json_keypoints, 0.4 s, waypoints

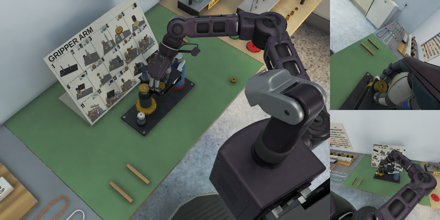R 476 18 177, 0 1 -100, -35 94 1, 27, tips 13 20 104, 20 59 105, 6 59 105, -8 34 55, -18 32 50. Base. Camera -76 314 1022, 46 -26 -85, -49 -87 0
{"arm": {"points": [476.3, 16.8, 297.0, 484.0, -4.2, 176.8, 467.6, 39.6, 177.2], "thumb": [13.0, 19.6, 104.4], "index": [20.1, 59.3, 105.4], "middle": [5.6, 58.7, 105.2], "ring": [-8.3, 33.8, 55.4], "little": [-17.9, 32.4, 49.5]}, "base": [0.0, 0.0, 0.000]}

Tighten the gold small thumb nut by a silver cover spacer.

{"arm": {"points": [475.8, 16.5, 297.5, 486.2, -4.3, 177.4, 465.9, 38.3, 177.6], "thumb": [12.8, 19.1, 104.4], "index": [20.2, 59.7, 105.3], "middle": [5.6, 58.6, 105.2], "ring": [-8.4, 33.8, 55.1], "little": [-17.2, 32.5, 48.9]}}
